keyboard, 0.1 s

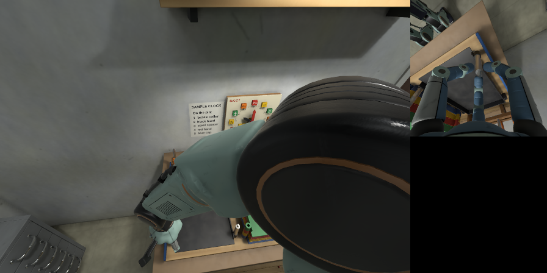R -120 603 185, -4 100 6, -59 -7 80, 22, tips 0 -18 145, 17 9 146, -17 10 146. Base. Head -8 40. Camera 710, 0 65 76, 100 0 0

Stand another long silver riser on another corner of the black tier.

> a1 r17 w9 z10
